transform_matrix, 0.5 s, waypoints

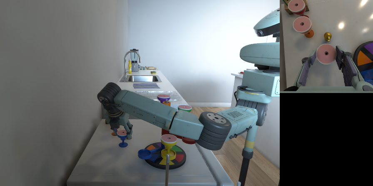R 803 2 917, -13 -48 -87, -97 26 0, 55. Base. Camera 732 730 1292, -1 -97 -25, -100 1 0
matrix: -0.226 -0.965 -0.131 0.803 -0.836 0.261 -0.482 0.002 0.499 0.001 -0.866 0.917; gripper: 0.055
base: 0.000 0.000 0.000

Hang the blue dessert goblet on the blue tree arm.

matrix: -0.226 -0.965 -0.131 0.803 -0.837 0.261 -0.481 0.002 0.499 0.001 -0.867 0.929; gripper: 0.050
